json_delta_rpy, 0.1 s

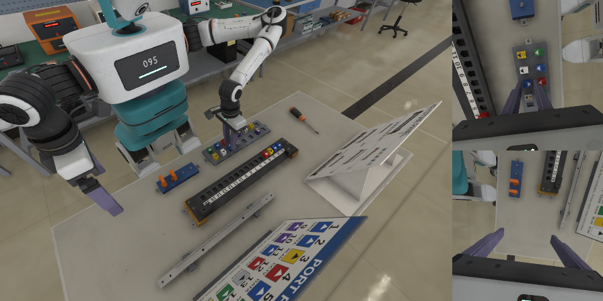R 365 -298 248, 0 0 -100, 99 -12 0, 128. L 346 151 46, -1 1 -100, -99 12 1, 32. Base. Camera 750 -260 679, -47 45 -76, 70 71 -1

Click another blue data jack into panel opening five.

{"left": {"position": {"x": -0.4, "y": -0.1, "z": -5.0}, "rotation": {"roll": -0.4, "pitch": 0.0, "yaw": -0.5}, "grip": 0.00}}
